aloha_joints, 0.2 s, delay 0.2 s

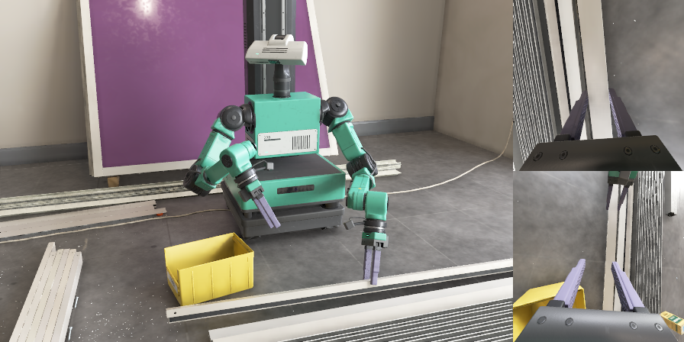R joints 17 34 -11 125 55 -93 123, 487 -163 208, 37 42 -83, 91 -1 41, 50. L joints 40 14 -43 69 35 -65 119, 615 95 50, 39 -25 -89, -91 0 -41, 38. Torso joints 19. Camera 1699 -516 791, -92 23 -31, 25 97 -2
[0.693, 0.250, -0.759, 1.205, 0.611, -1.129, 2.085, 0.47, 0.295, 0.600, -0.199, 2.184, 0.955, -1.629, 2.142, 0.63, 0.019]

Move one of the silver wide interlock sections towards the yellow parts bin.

[0.714, 0.236, -0.925, 1.219, 0.610, -1.065, 2.226, 0.02, 0.293, 0.600, -0.199, 2.184, 0.954, -1.628, 2.141, 0.63, 0.020]
